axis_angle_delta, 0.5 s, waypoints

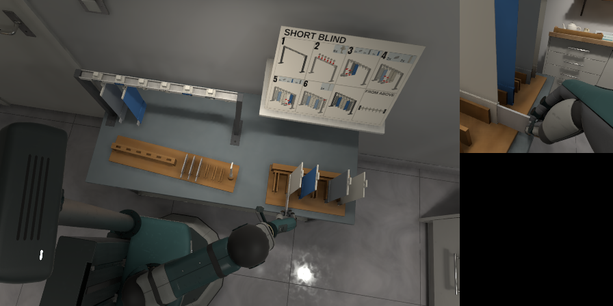R 480 315 42, 8 55 -83, 100 -1 8, 0, tips 15 42 124, 21 54 125, 4 53 125. Base. Camera 259 166 1316, -3 27 -96, 99 15 1

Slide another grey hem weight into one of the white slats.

position: 0.2 3.8 -0.1; rotation: 0.35 0.06 0.93 2.7; thumb: 0.5 4.1 -2.6; index: -0.2 -2.7 -1.6; middle: 0.1 -1.7 -1.0
base: 0.0 0.0 0.0
